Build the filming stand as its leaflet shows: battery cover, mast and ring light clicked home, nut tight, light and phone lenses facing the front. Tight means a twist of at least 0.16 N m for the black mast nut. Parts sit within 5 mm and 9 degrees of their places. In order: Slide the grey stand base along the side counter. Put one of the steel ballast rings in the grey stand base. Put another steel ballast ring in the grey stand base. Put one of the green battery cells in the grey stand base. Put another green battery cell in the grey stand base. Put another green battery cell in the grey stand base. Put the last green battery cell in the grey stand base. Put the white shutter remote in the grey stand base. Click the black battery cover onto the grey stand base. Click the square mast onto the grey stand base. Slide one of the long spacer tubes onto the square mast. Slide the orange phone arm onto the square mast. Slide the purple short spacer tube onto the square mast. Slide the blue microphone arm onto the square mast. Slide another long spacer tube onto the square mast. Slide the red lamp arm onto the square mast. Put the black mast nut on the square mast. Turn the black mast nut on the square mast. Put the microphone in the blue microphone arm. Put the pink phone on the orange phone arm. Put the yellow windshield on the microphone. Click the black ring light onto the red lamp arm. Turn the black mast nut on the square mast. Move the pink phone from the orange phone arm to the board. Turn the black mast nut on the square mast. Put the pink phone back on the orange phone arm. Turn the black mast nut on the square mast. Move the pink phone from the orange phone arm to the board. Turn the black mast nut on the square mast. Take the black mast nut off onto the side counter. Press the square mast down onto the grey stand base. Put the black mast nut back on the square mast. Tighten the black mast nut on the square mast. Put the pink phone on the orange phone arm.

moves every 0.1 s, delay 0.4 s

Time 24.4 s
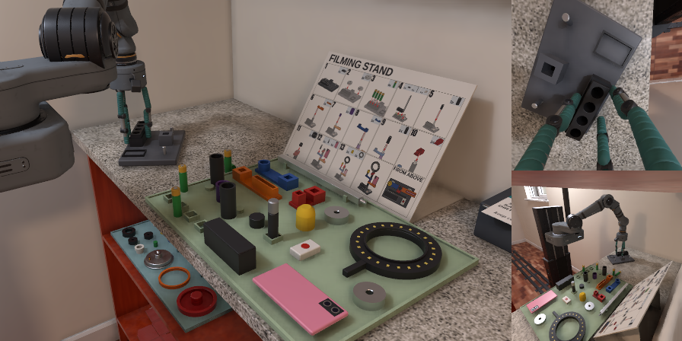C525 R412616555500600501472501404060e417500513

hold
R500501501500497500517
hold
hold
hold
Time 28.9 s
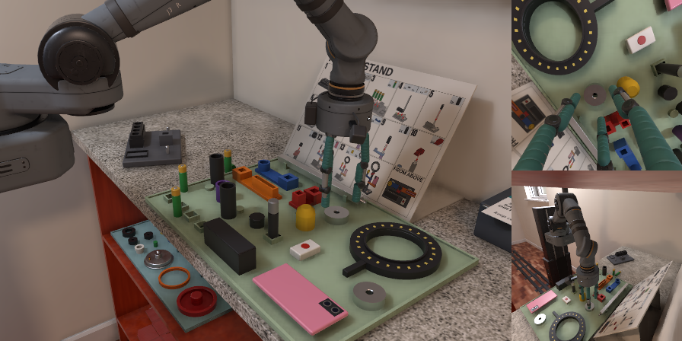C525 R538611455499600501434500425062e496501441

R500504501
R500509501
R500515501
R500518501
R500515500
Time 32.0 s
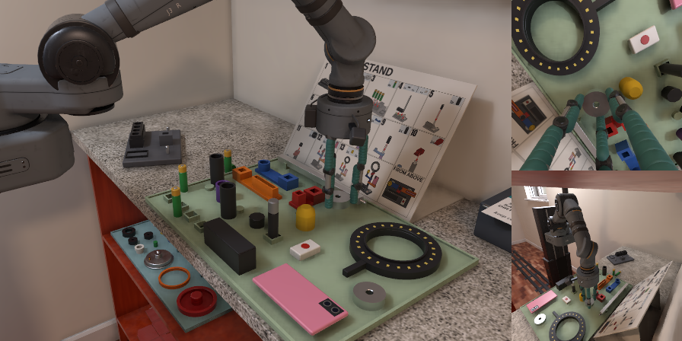C525 R538610455500600500434500425047e494498441

R458490547500499501500
R456492547500498501500
R456494548
R456495548500499501500
R456496547
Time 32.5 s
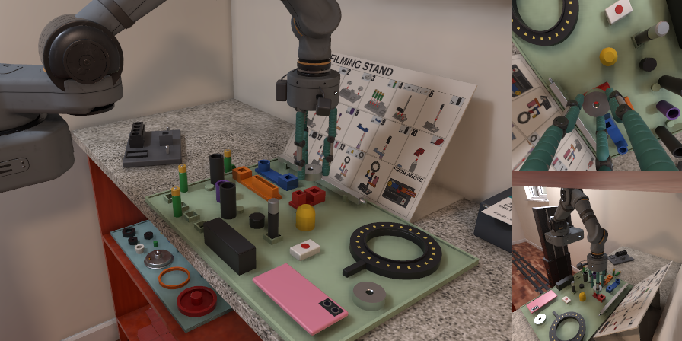C525 R519600477501600500434501424047e481488453

R456497547501498501500
R457497548
R457498548500498500500
R457498548
R457499547500499500500
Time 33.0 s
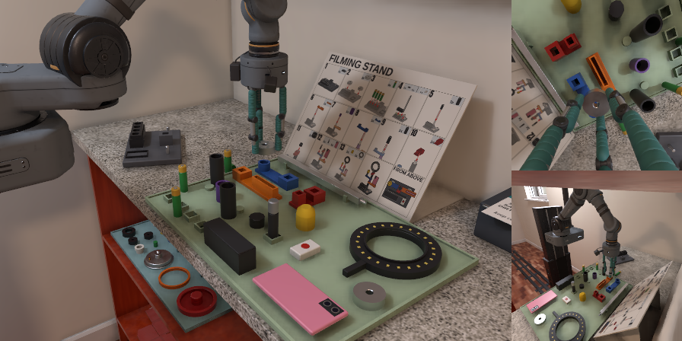C525 R498598500500600500436500423047e468484470

R457500547501499500500
R456501547501498500500
R456501547
R457502548
R458503548501499500500
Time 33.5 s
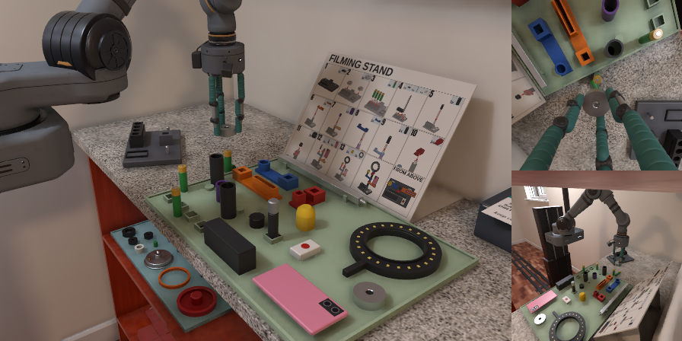C525 R474598526500600500438500422047e454486488

R457505547501498500500
R457508546
R460512543
R466516538
R478519525
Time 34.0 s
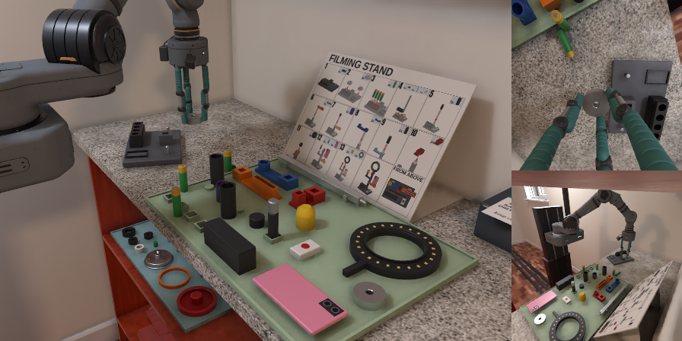C525 R451599551500600500440500420047e438493506

R489519512
R498511504
hold
hold
hold
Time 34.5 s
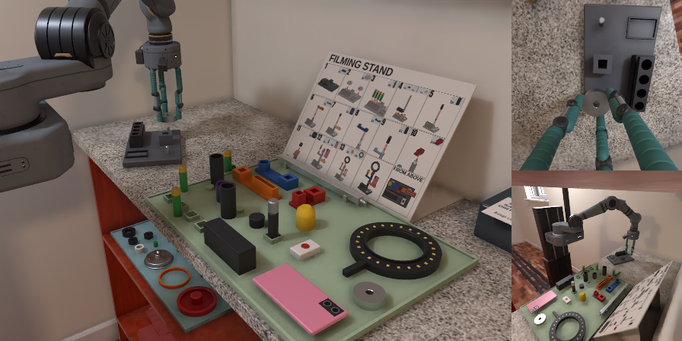C525 R433609571500600500440500420047e428506520

R499501499500499500500
R499503498
R500504498
R500505500
R500508500
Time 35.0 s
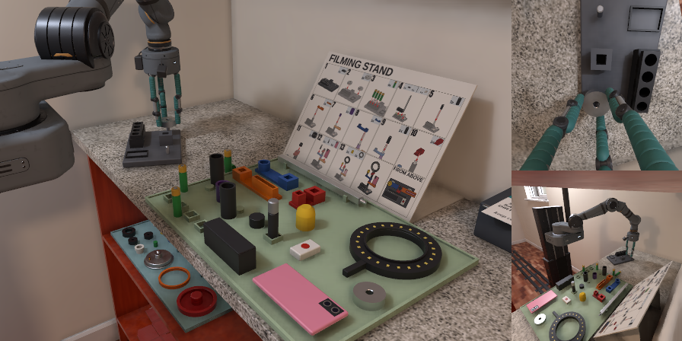C525 R433609571500600501441501420047e428506520

R500511500
R500511500
R500509500
R500504500
hold
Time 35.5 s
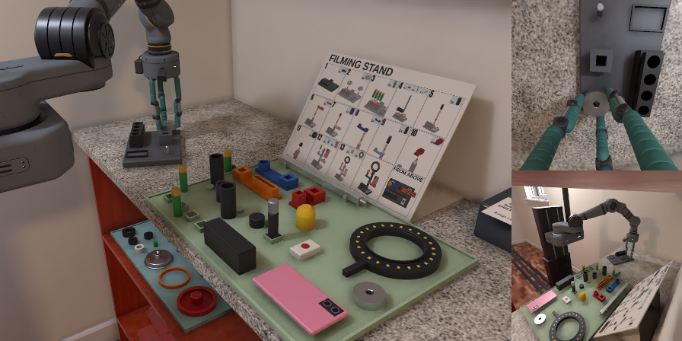C525 R433613570500600500441500419047e428508521

hold
R500501500499500500514
hold
hold
hold
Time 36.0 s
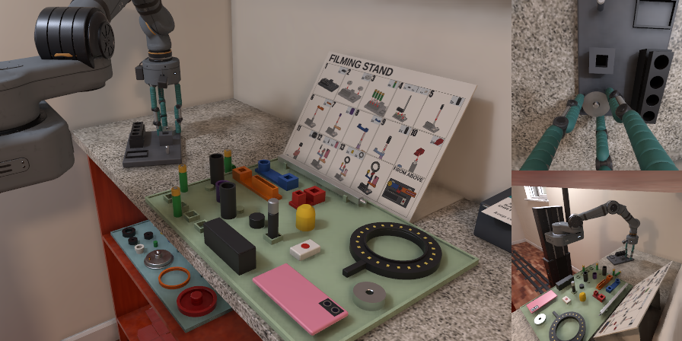C525 R433616570500600501441501419047e428510521

hold
hold
R500493500
R500480500
R506472494
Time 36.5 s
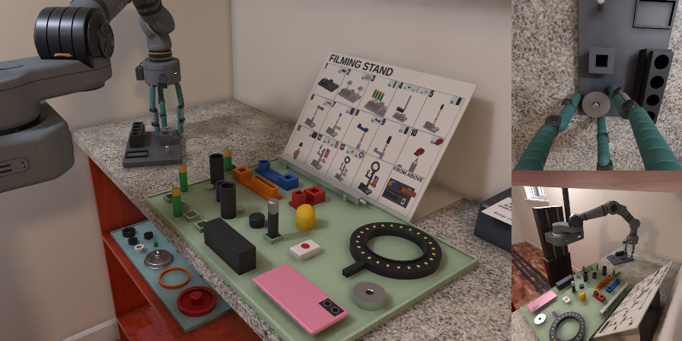C525 R433617570500600500441500419061e428511522

R515470483
R527475471500503501500
R535482460500507501500
R539489454500510500500
R539492452499512500500
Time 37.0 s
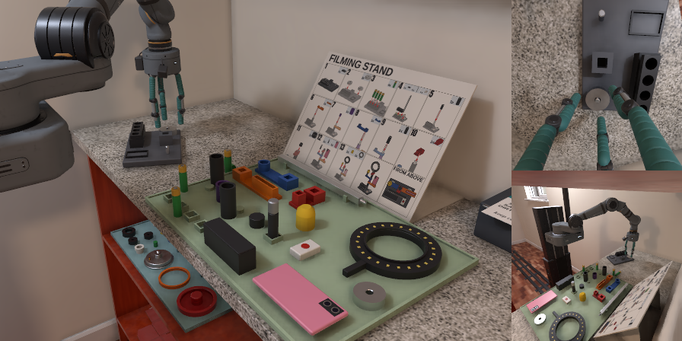C525 R436606567500600500441500419061e430502517

R538494452499513501500e528485465
R538495452499513501500
R538496451499514500500
R537497450499515500500
R536498450499516500500
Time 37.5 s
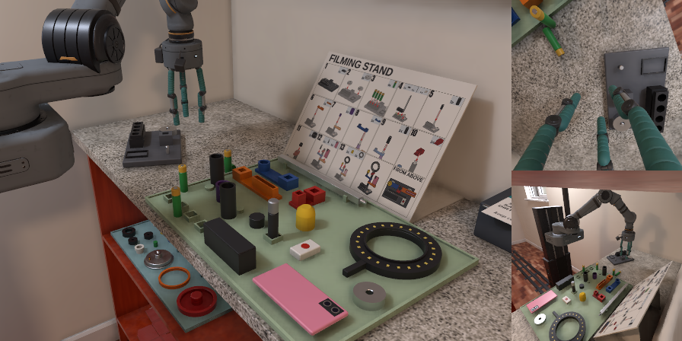C525 R456600544500600501427501431061e444489499

R536498449499516500500
R535498449499517500500
R534498449499517500500
R534499448499517500500
R534500448499518500500
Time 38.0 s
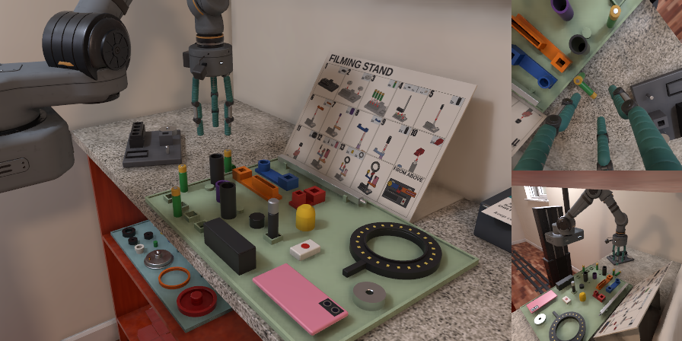C525 R476598517500600501411500455061e457482480

R533500447500518500500
R533500447500518500500
R532500447499517500500
R531501447499517500500
R531501447499517500500
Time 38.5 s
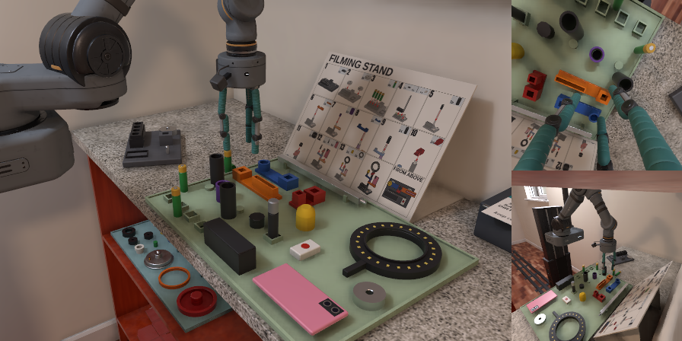C525 R494598488500600501401500486061e467479461

R531502446499518500500
R530502445500517500500
R529502445500516499500
R528503445499516499500
R528504445499515500500
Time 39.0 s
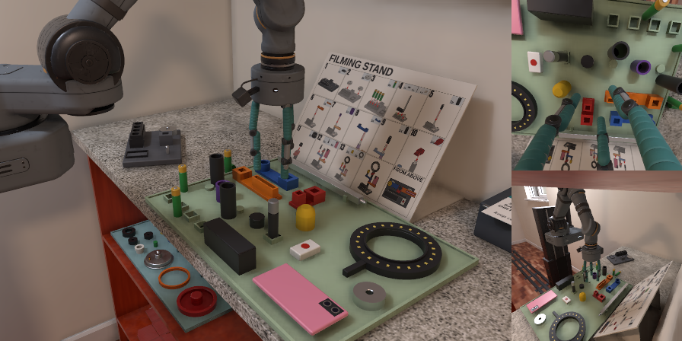C525 R511598459499600500402499519061e477480442

R527504445499514500500
R526505444499514499500
R526506444500513499500
R525508444500511499500
R523511446499510499500
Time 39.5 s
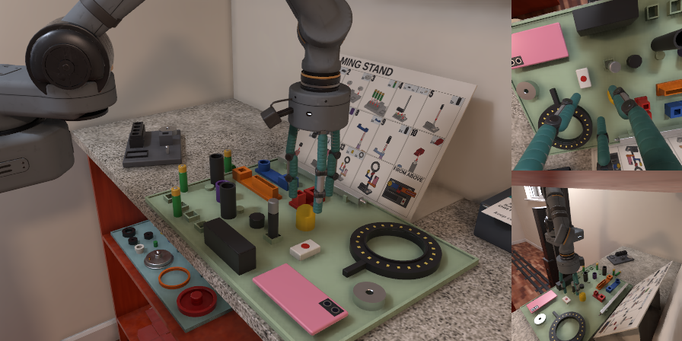C525 R526600430499600500412499547061e486485423

R520514450499507499500
R515517462499504499500
R509519477
R505515491
hold
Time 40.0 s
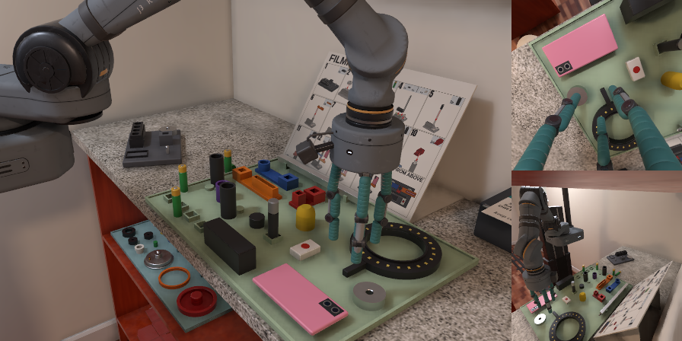C525 R539605400499600501422499563061e493496405

hold
hold
R500500500
R500503500
R501507501
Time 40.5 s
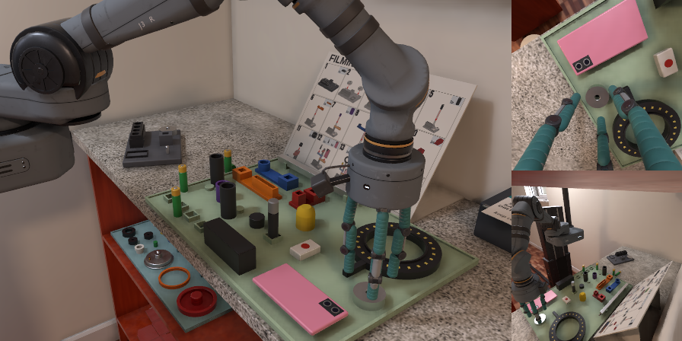C525 R542611394500600500423500564061e496501401

R501512501501500500500
R500517501
R500517500
R500513500
R500507500
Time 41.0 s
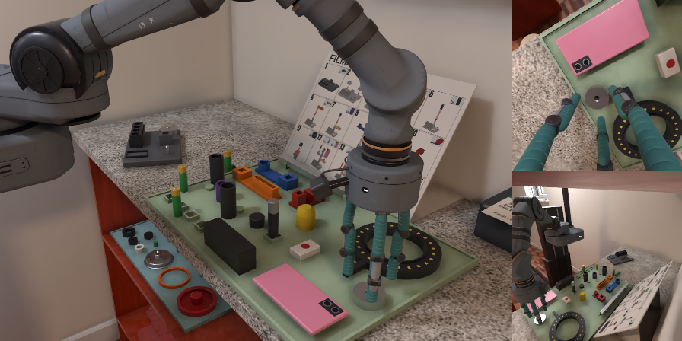C525 R542614394500600500423500564061e497503401

hold
hold
hold
R500500500500500500480
hold
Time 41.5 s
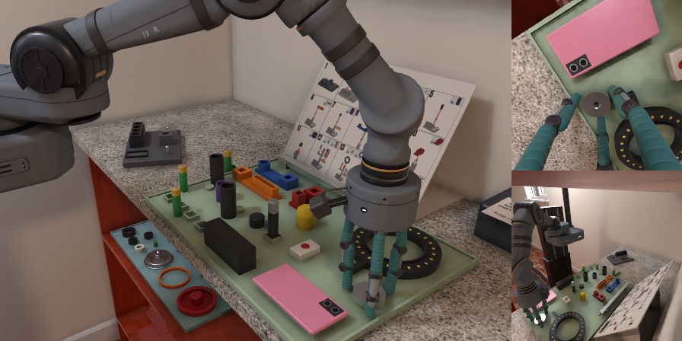C525 R542620394500600501423500564061e498507401

hold
hold
hold
hold
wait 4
R500498500
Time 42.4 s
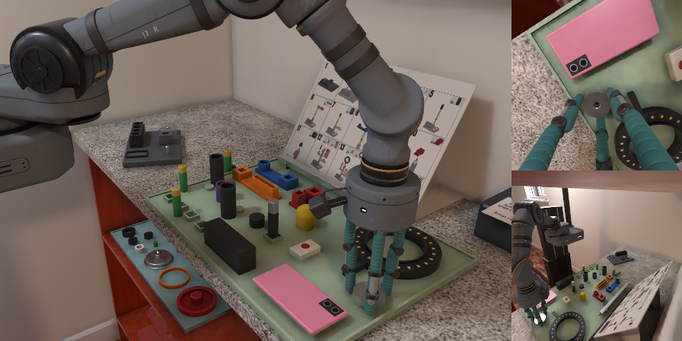C525 R542620394500600501423500564048e498507401

R500494500
R500487500
R500481500
R500480500
R500484500
R500491500
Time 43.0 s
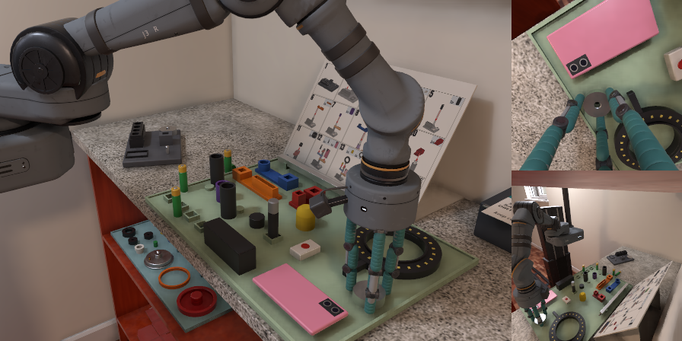C525 R542618394500600501423500564047e498505401

R500496500
hold
hold
hold
R497487504
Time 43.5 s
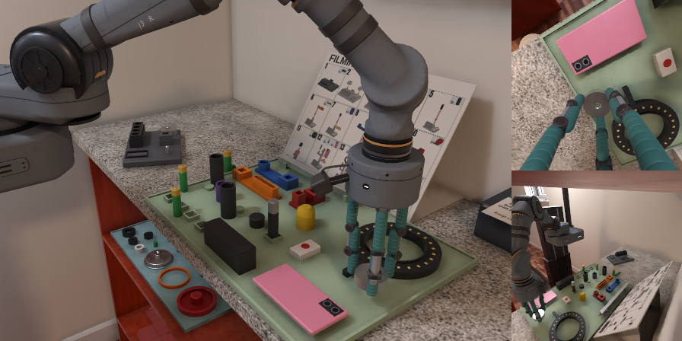C525 R542611394500600501423500564047e496501401

R493474509
R483468522
R473470535500499501500
R468476545e476468525
R465483549e476473526
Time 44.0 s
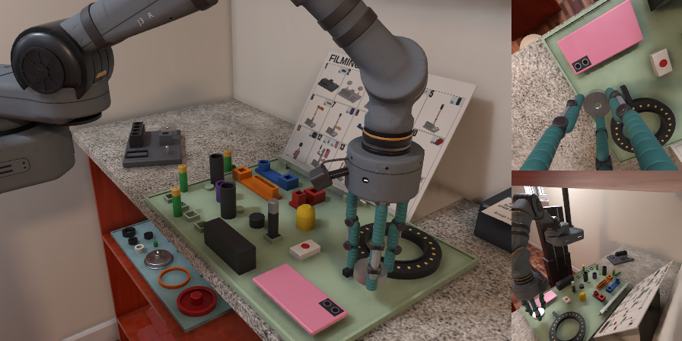C525 R540603397501600501423500564047e493497402

R463488550500499501500e477477528
R462491550
R462494551
R462496551
R462497551500499501500
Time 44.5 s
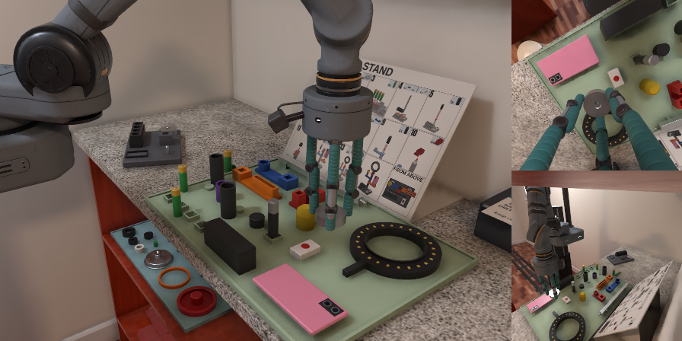C525 R524594419501600500423501563047e480480416

R463498551
R463499551501499501500
R463500550501499501500
R463500549
R462501550500499501500
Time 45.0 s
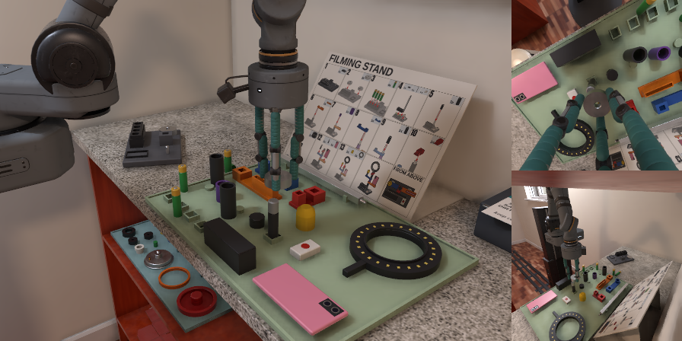C525 R502592449501600500422501562047e469472433

R462502551500498501500
R463503550
R463503550
R463504550501499500500
R463505550
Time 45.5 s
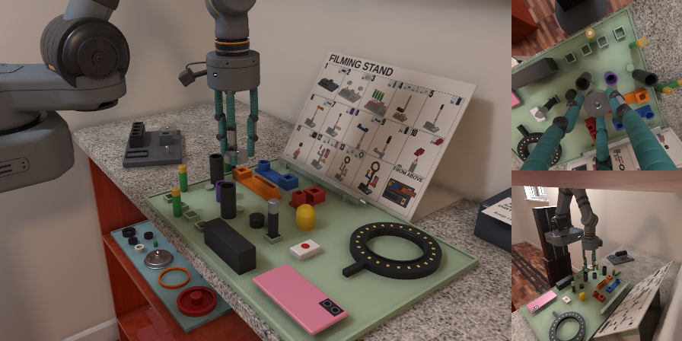C525 R483593473500600499421501561047e459470452

R463505550501499500500
R463506549
R464508549501499501500
R464510549
R464512548501499500500
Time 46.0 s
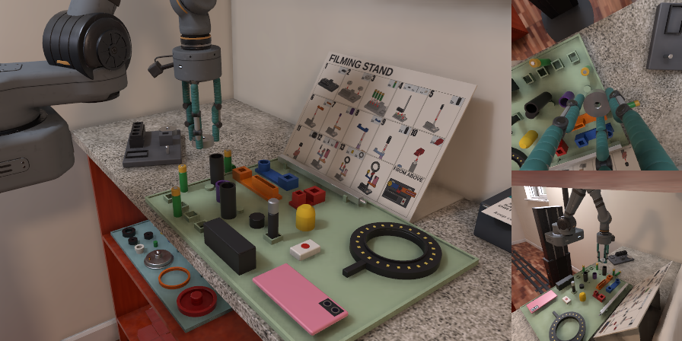C525 R463595500501600499420501560047e448472473

R467515545
R472518538501499500500
R482520525
R492519512
R498511503
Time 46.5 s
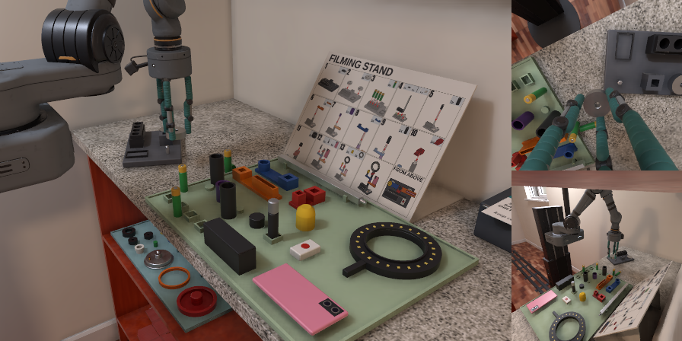C525 R444602526500600499419501559047e437479494

hold
hold
hold
R501501500
R502503500
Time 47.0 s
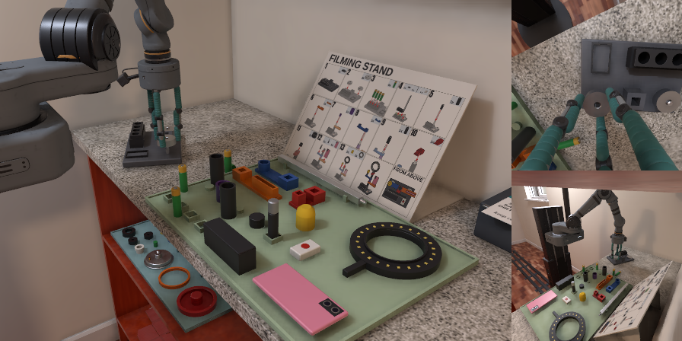C525 R439610533500600500419500558047e434486503

R501504500
R500505500
R500508500
R500511499
R500511500
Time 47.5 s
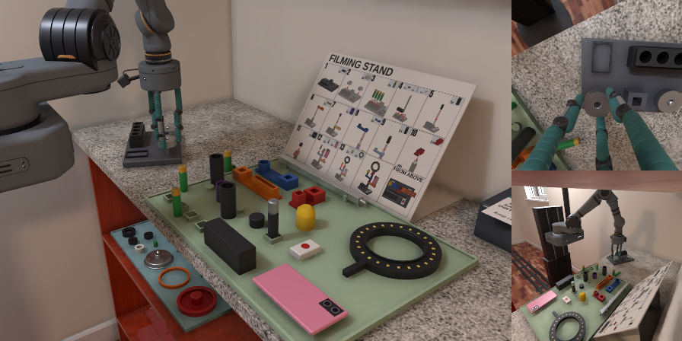C525 R439611533500600500419500558047e434486504

R500509500
R500504500
R500501500
hold
hold
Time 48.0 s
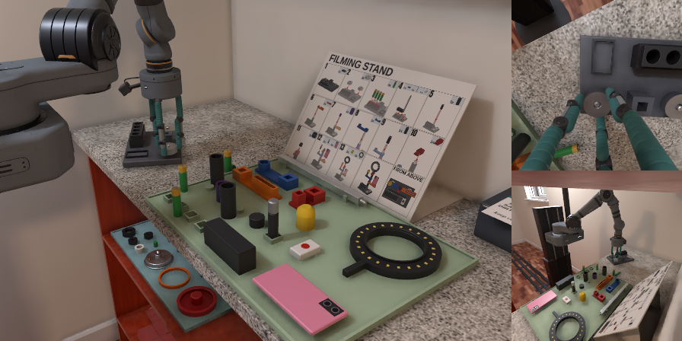C525 R439616533500600500419500558047e435490507

R500500500500500500514
hold
hold
hold
hold
hold
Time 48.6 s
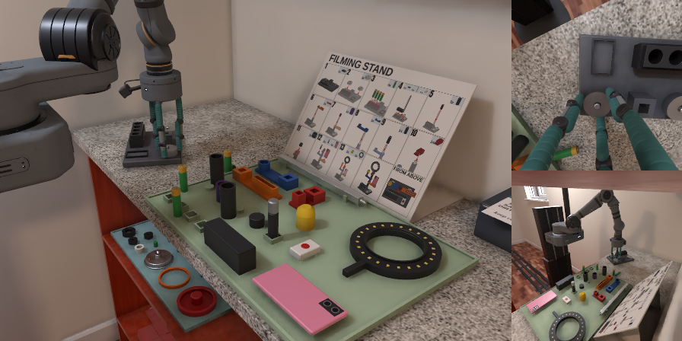C525 R439617533500600500419500558052e435491507

R500498499
R500487500
R502476499500500500469
R513473494500501500500
R526476487
R540481480499502500500
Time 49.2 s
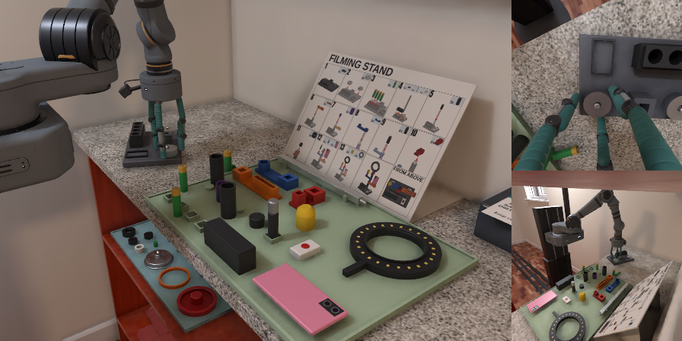C525 R439616533500600500419500558061e434489505

R549486475499503500500
R553490473500504500500
R552492473500503500500
R548496474499503500500
R543500478
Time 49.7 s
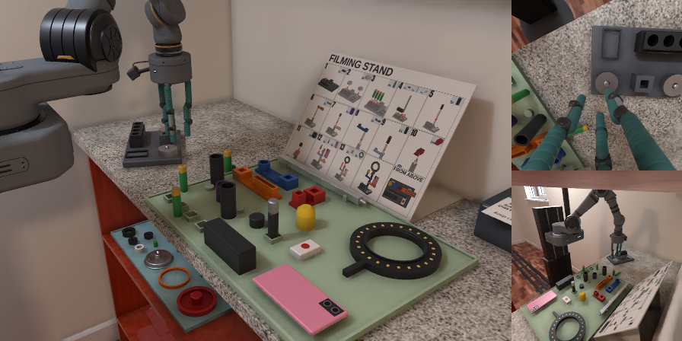C525 R452603527500600500420500560032e444481493

R530506485500501500500
R517510492
R506508497
hold
hold
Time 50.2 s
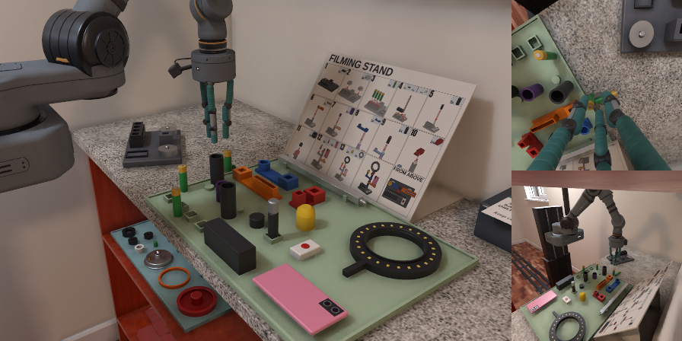C525 R478601513499600500423500564030e459482483

hold
R500504500500502500500
R500509501
R500515501
R500518500
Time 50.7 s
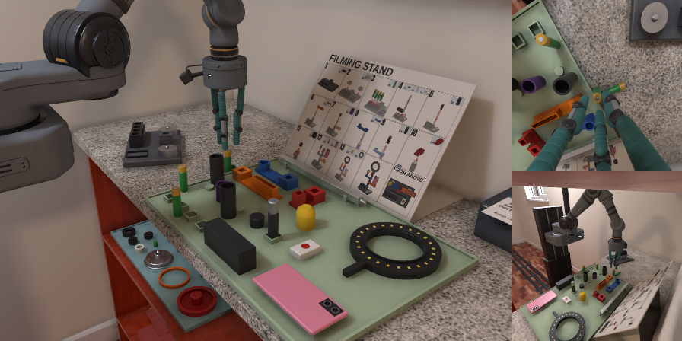C525 R480603512499600500423500564030e460483483

R500515500
R500510500
hold
R500501500
hold
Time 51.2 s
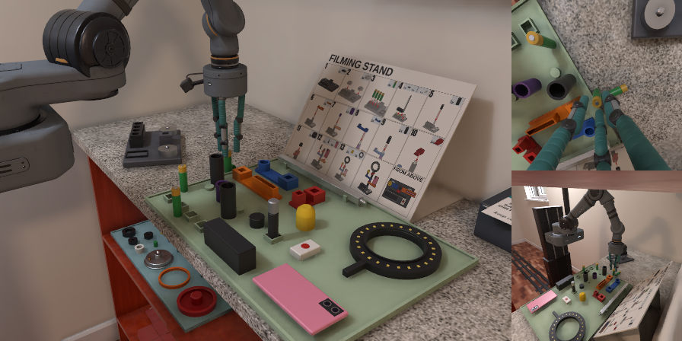C525 R480610512499600500424500565030e462488486

R500500500500501500483
hold
hold
hold
hold
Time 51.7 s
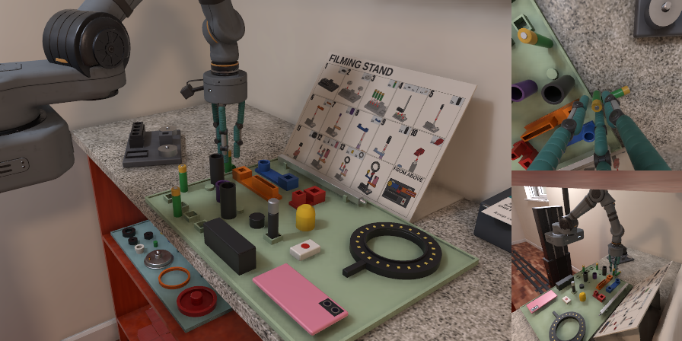C525 R480612512499600500425500566030e463488487

hold
R500499500500500500496
R500496500
R500492500
R500486500
R500481500
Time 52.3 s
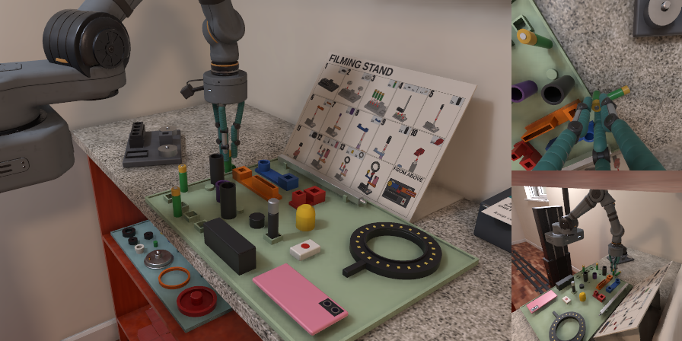C525 R480612512499600500425500566017e463488487

R500483500
R500488500
R500494500
hold
hold
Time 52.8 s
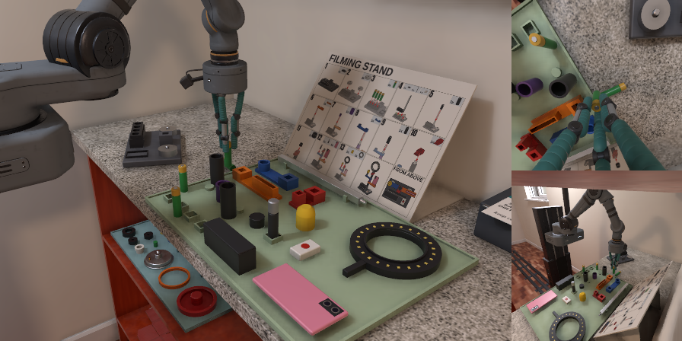C525 R480604512500600500425499566017e460484483

R495489504
R489478509
R477475519500499499500
R466478528500498500500
R459482535499498500500
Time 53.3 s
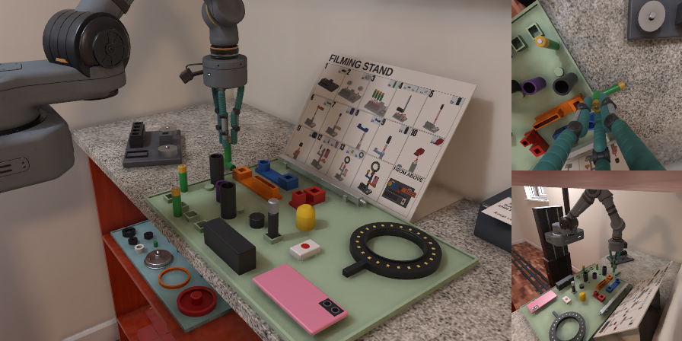C525 R479600513499600500425499566017e459482482

R456486538
R455490537500498500500
R455492537
R455493538500498501500
R455495538500497501500
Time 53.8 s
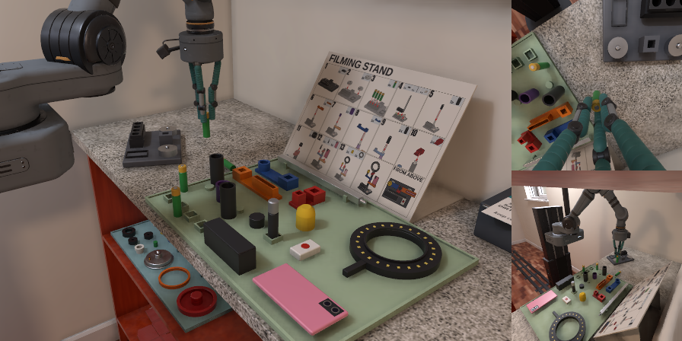C525 R462590528500600500424500565017e444477488

R454498538
R454499538501498500500
R455501538501498500500
R456505537501498500500
R460512533
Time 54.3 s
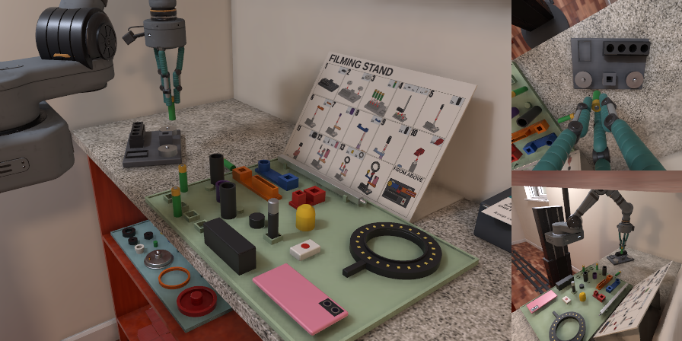C525 R437587548499600499421500561017e429480501

R466517528501499500500
R479520518
R491519508
R499511502
hold
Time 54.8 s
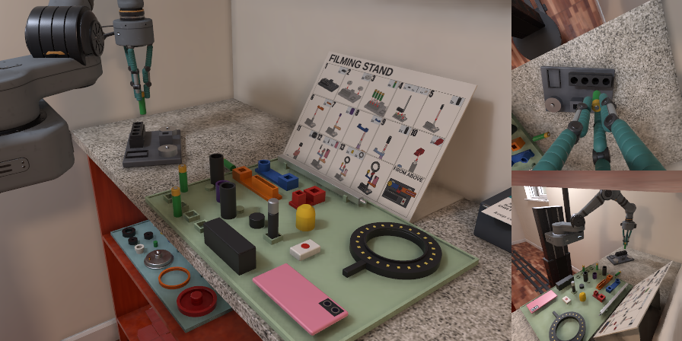C525 R414591566500600499419501559017e415490516

hold
R500500500
R500501500
R500502500
R500504500
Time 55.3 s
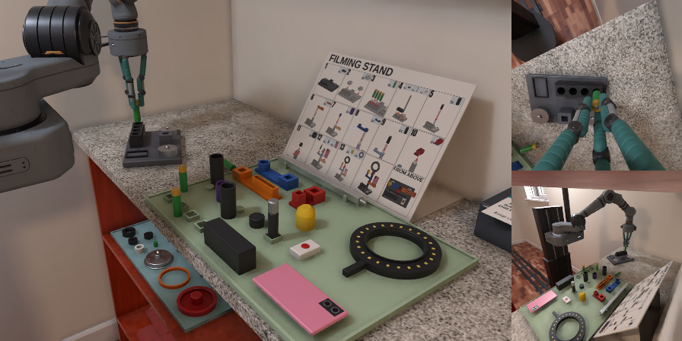C525 R412596569499600500419500559017e413493518

R500506499
R500508499
R500513500
R500518500
R500518500
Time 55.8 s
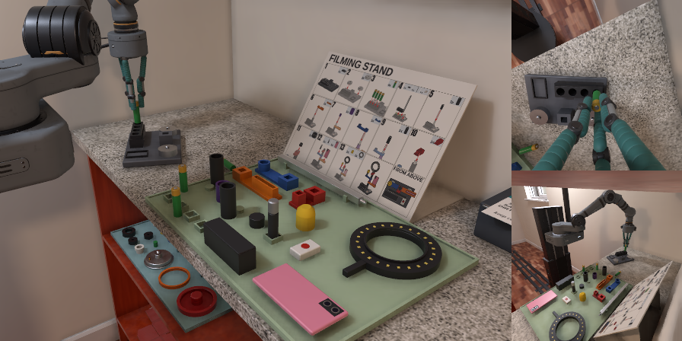C525 R412598569500600500419500559017e413494519

R500515500
R500507500
R500502500
hold
hold
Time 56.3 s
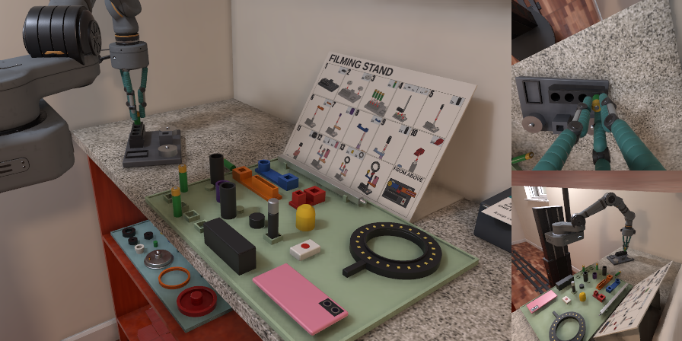C525 R412606569500600499419500559017e413498521

R500500500500500500522
hold
hold
hold
hold
hold
